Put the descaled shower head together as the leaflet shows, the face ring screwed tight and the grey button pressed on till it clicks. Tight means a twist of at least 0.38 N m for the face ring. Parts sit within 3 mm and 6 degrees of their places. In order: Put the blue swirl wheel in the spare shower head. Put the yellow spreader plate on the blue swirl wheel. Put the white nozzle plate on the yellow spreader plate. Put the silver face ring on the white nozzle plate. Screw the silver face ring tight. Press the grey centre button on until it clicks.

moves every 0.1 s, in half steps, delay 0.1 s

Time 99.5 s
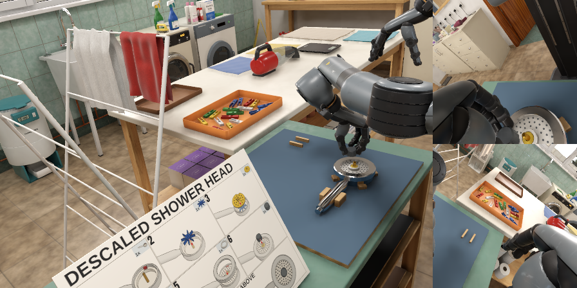C528 R612583504500600500435500576096t517487622i529606623m506607625r482607621e706557529 L580637479499600501400499496019t517470623i525435625m506434625r486441621e569570397

L504502494
hold
hold
L499502498
L497506499
L495508498e501496502
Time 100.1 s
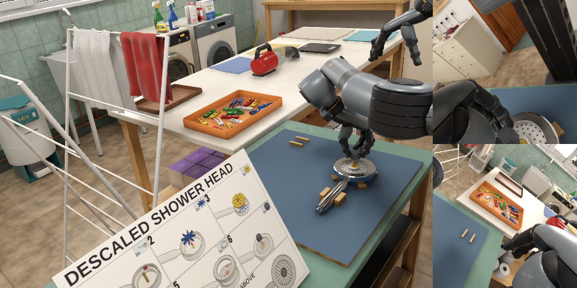C528 R612583504500600500435500576096t517487622i529606623m506607625r482607621e706557529 L580638478499600500400499498019t517470623i525435625m506434625r486441621e569571397

L497510497
L500510500
L502512499
L500510500
L500510500
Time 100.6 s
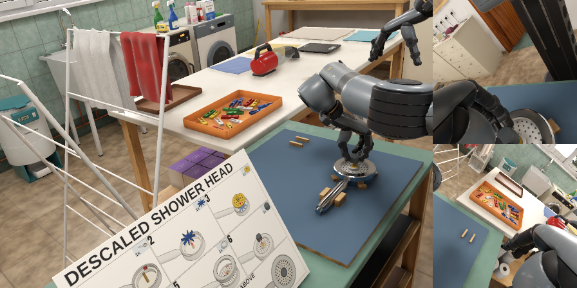C528 R612583504500600500435500576096t517487622i529606623m506607625r482607621e706557529 L579641478500600500400500498019t517470623i525435625m506434625r486441621e569571397

L500512500
L500514500
L498512501
L500512500
L500510500
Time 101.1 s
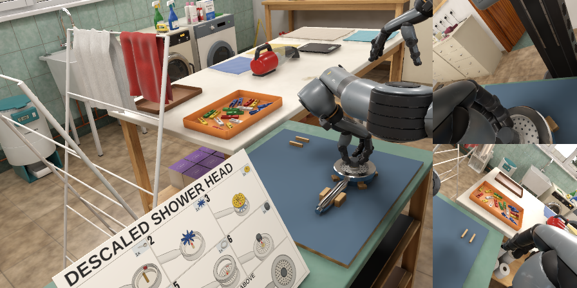C528 R612583504500600500435500576096t517487622i529606623m506607625r482607621e706557529 L580644478500600500400500498019t517470623i525435625m506434625r486441621e569573398

L500512500
L498518501
L498520501
L497524499500500500500
hold
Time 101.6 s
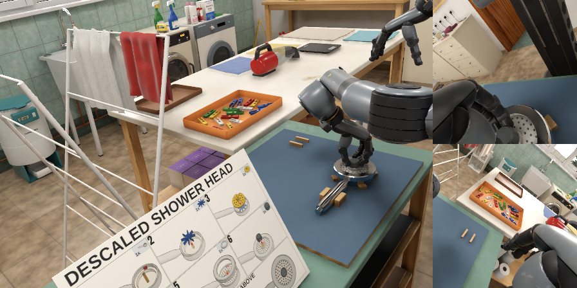C528 R613583504500600500435500576096t517487622i529606623m506607625r482607621e706557529 L580645478499600501400499498019t517470623i525436624m506435624r486441621e569573398

hold
L496502501
L498502501
hold
hold
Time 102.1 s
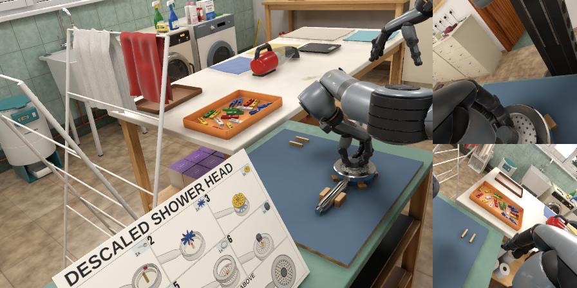C528 R613583504500600500435500576096t517487622i529606623m506607625r482607621e706557529 L580645478500600500400500498019t517470623i525435625m506435624r486441621e569574398

hold
hold
L498500501
hold
hold
hold
L500500500
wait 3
Lt501482495i499511497m500505498
Lt500492498i500505499m500502499
Lt500501500i500499500m500499500
Lr500499500
Lt500502500i500499500m500499500r500498500
Lt500502500i500498500m500498500r500497500
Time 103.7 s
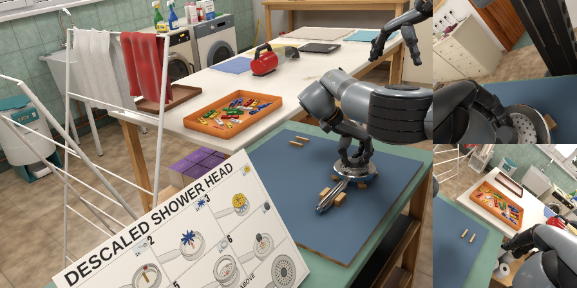C528 R612583504500600500435500576096t517487622i529606623m506607625r482607621e706557529 L580645478499600500400499498023t517473624i525433625m506433625r486440621e569573398

Lt500504500i500496500m500496500r500495500
Lt500509500i501491500m500490500r499485500
Lt500513500i501488500m500488500
Lt500510500m500492500r499490500
Li500496500r499493500
hold
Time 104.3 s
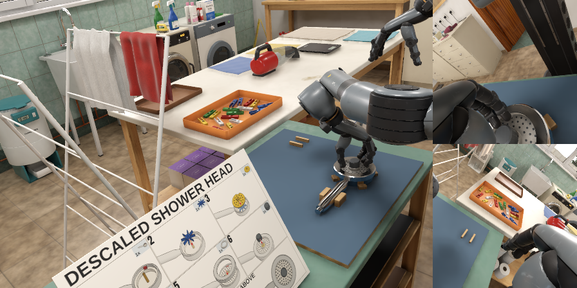C528 R612583504500600500435500576096t517487622i529606623m506607625r482607621e706557529 L580645478499600500400499498048t517485624i527420625m506420625r485424621e569573398

hold
Lt500502500
hold
L498490501
L498476501t500503500
L500454500t500501500
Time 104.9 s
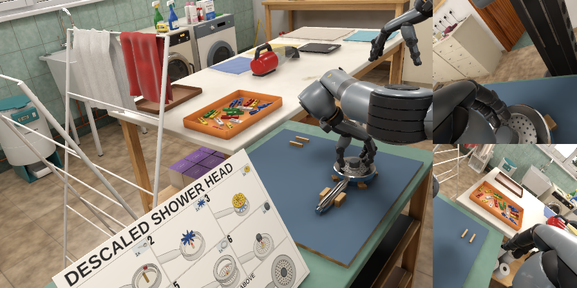C528 R612583504500600500435500576096t517487622i529606623m506607625r482607621e706557529 L579643478499600500400499498050t517487624i527420625m506420625r484420621e569573397

L502434499
L500422500t500499500
L500418500e505468496
L500428500499500498500e506470498
L500438500e504476500
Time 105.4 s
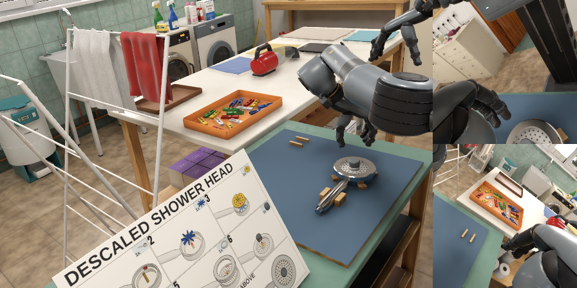C528 R612583504500600500435500576096t517487622i529606623m506607625r482607621e706557529 L579624478499600501400499499050t517487624i527420625m506420625r484420621e570565395

L500462500
L500484500
hold
hold
L500502500
hold
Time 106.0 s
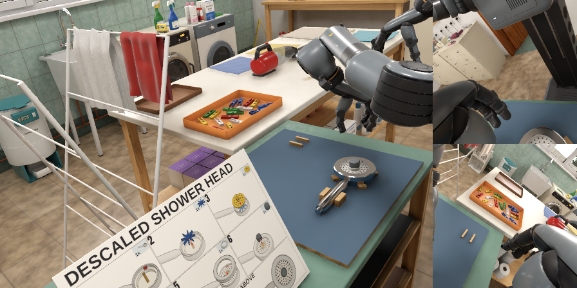C528 R612583504500600500435500576096t517487622i529606623m506607625r482607621e706557529 L579617478500600500400500498050t517487624i527420625m506420625r484420621e571563395

hold
hold
hold
hold
hold
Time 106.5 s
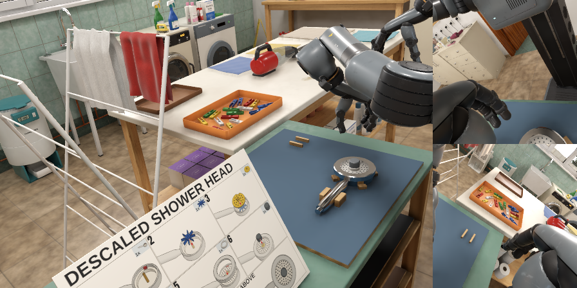C528 R612583504500600500435500576096t517487622i529606623m506607625r482607621e706557529 L579617478500600500400500498050t517487624i527420625m506420625r484420621e571564395

hold
hold
hold
hold
hold
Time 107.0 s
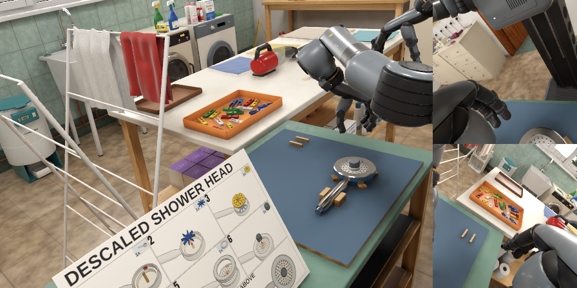C528 R612583504500600500435500576096t517487622i529606623m506607625r482607621e706557529 L579617478500600500400500498050t517487624i527420625m506420625r484420621e571564395

done
